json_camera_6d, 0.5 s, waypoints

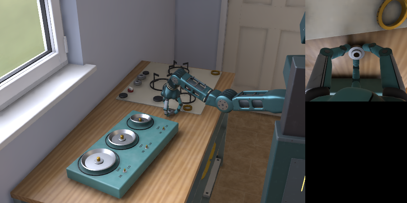R 94 52 1904, 1 87 49, 53 41 -74, 38, tips 0 -25 153, 24 14 153, -25 14 153. Base. Camera 1004, -1 -87 -49
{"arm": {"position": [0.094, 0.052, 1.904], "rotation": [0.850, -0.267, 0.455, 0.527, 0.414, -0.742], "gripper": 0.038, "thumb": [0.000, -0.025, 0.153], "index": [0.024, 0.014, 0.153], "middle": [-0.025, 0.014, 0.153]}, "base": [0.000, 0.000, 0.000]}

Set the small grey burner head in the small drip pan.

{"arm": {"position": [0.093, 0.028, 1.890], "rotation": [0.853, -0.264, 0.451, 0.523, 0.418, -0.743], "gripper": 0.021, "thumb": [0.000, -0.006, 0.143], "index": [0.000, 0.001, 0.139], "middle": [-0.002, 0.001, 0.140]}, "base": [0.000, 0.000, 0.000]}
